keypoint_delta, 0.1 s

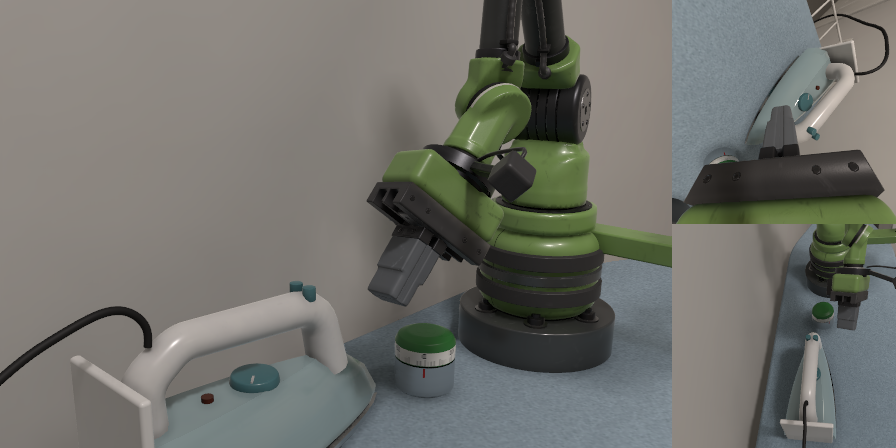R 46 187 532, -50 76 -41, -74 -62 -26, 0. Camera 1221, 0 25 97, 100 0 0

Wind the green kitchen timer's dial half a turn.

R494496517530517508530521501
